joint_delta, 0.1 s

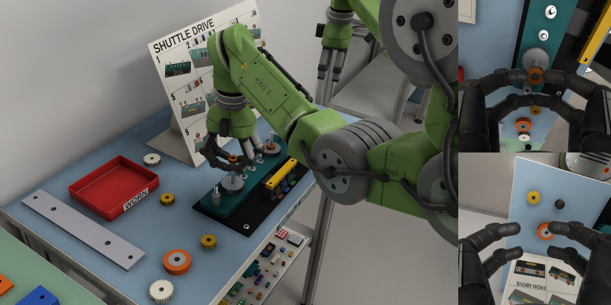R joints 29 -28 80 60 59 -146 -76, 409 -381 1010, 0 0 -100, -26 96 0, 32, tips 18 -24 131, 18 24 131, -18 24 131, -18 -24 131. L joints -23 -29 83 49 47 -130 85, 431 48 971, 0 0 -100, -96 -26 0, 15, tips 18 16 131, 18 -15 130, -18 -6 130, -18 6 130. Torso joints 818. Base. Camera 37 637 1530, 45 -67 -59, -82 -57 2

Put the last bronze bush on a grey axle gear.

R501499500501500500499499t500501500i500499500m500500500r500500500 L501501490505494514491485t500493496i500512494m500509495r500491495 B500500500
